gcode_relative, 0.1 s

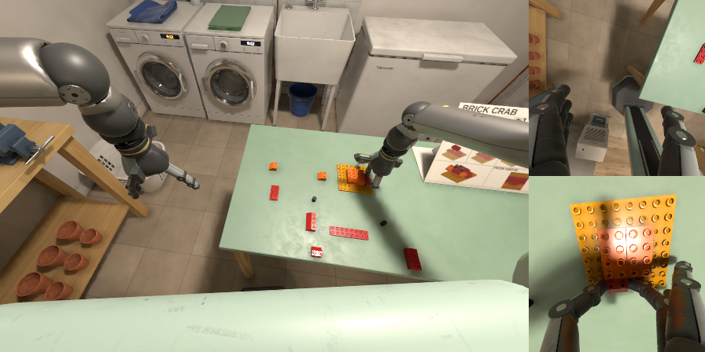R 548 -425 847, 1 1 -100, 98 -19 1, 25, tips 0 -22 144, 23 87 141, 0 21 145, -23 78 145. L 421 242 1060, 0 0 -100, 0 -100 0, 126, tips 0 76 145, 23 -74 147, 0 -74 147, -23 -74 147. Base. Camera 126 -4 1527, 56 -2 -83, -4 -100 0

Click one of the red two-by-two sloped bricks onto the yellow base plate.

T1 G91 G1 X-0.1 Y0.1 Z-1.1 A0.0 B0.0 C0.0 S9.7
